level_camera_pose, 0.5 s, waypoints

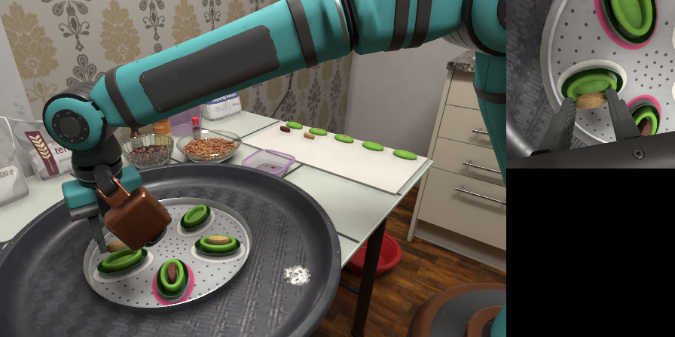R -240 380 467, 0 100 0, 85 0 52, 37. Camera 449, -1 46 89, 100 2 0
R440595367500600500585500552037

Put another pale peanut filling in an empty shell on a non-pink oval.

R440598367500600500585500552034
